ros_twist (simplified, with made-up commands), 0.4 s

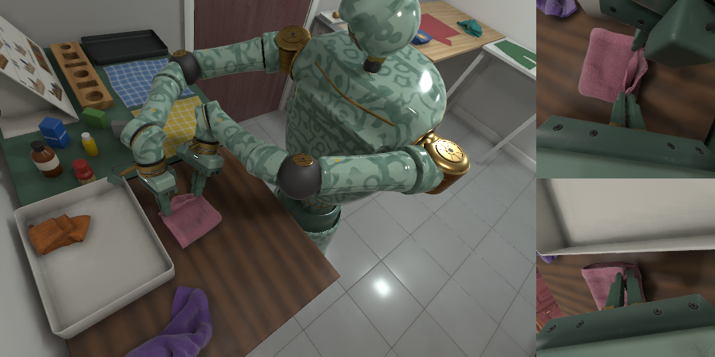R 572 -116 37, 3 40 -92, 7 -91 -40, 7. L 476 -123 45, 36 32 -88, 13 -95 -29, 4. Base. Camera 714 263 716, -51 -37 -78, -76 62 21

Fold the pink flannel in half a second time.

right_twist: {linear: {x: 0.001, y: -0.001, z: -0.004}, angular: {x: 0.00, y: 0.00, z: 0.00}}
right_gripper: {position: 0.004}
left_twist: {linear: {x: -0.001, y: 0.000, z: -0.006}, angular: {x: 0.00, y: 0.01, z: 0.01}}
left_gripper: {position: 0.000}
cmd_vel: {linear: {x: 0.000, y: 0.000}, angular: {z: 0.000}}
